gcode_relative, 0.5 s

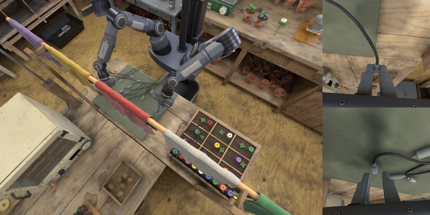R 638 -178 43, 43 50 -75, -76 65 -1, 20. L 559 213 148, 65 0 -76, -1 100 -1, 11. Base. Camera 784 459 1018, -27 -26 -92, -60 80 -5

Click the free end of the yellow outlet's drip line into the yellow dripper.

T1 G91 G1 X-12.1 Y43.8 Z61.9 A6.2 B-0.4 C-31.3 S19.6
T2 G91 G1 X-0.3 Y0.1 Z0.2 A0.0 B0.0 C0.0 S0.0
